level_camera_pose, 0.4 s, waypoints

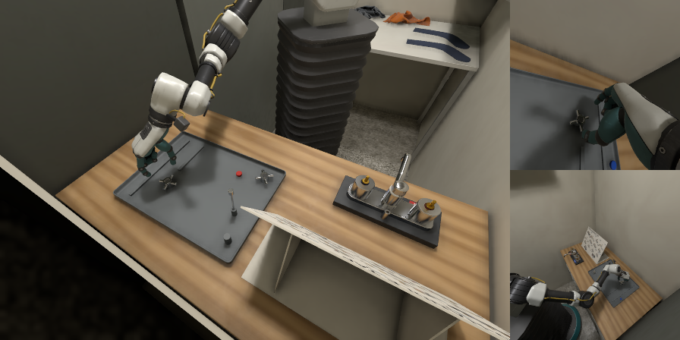R -297 495 440, 1 100 0, -82 1 -57, 39, tips 15 9 124, 15 84 125, 6 43 74, -10 41 66, -22 39 60. Base. Camera 589, -3 76 65, 100 4 0
R426624360501600500418501443039t500500500i500500500m500500500r500500500l500500500 B500500500

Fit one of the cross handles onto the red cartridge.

R425632360500600500417500444040i500501500m500500501
